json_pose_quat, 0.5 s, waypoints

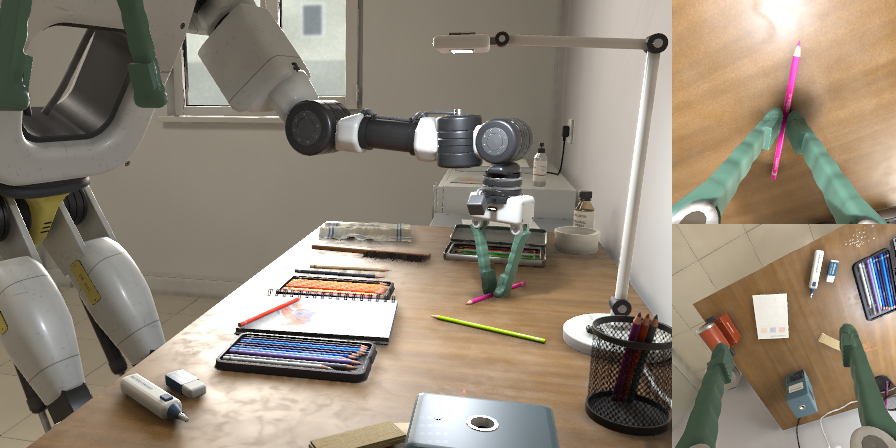R 520 -401 333, 0 0 -100, 0 100 0, 124. L 692 269 13, 0 0 -100, -95 32 0, 5. Camera 952 -764 332, -47 86 -20, 88 48 0
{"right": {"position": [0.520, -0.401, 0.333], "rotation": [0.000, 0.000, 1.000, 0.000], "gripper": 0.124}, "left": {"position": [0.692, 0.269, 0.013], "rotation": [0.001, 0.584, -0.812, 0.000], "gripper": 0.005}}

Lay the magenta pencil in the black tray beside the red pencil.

{"left": {"position": [0.689, 0.285, 0.038], "rotation": [0.001, 0.563, -0.827, -0.005]}}
